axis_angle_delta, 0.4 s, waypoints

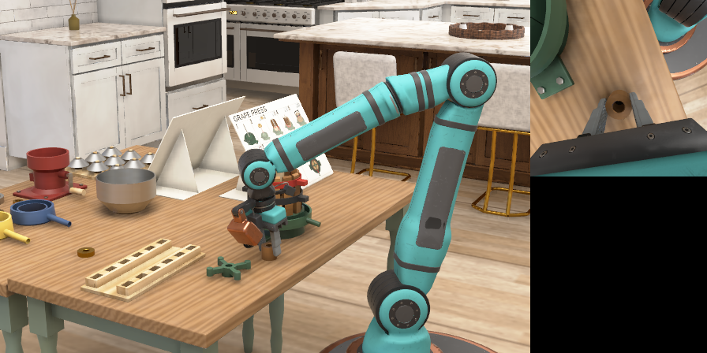R 371 118 27, -7 -20 -98, -93 36 0, 39. Camera -358 1987 798, 35 -89 -28, -93 -37 0

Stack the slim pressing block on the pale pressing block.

position: 0.0 -0.3 4.6; gripper: 0.0
